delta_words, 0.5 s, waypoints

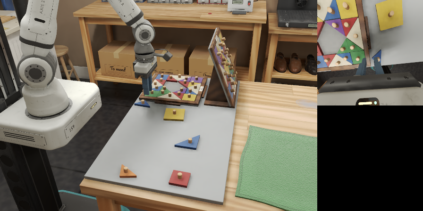R -65 539 1004, 0 100 0, -31 0 -95, 22. Base. Camera 1504, -2 52 85, 100 5 0

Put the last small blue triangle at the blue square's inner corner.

R left 21 down 11 near 23 tipaway 0 B500500500
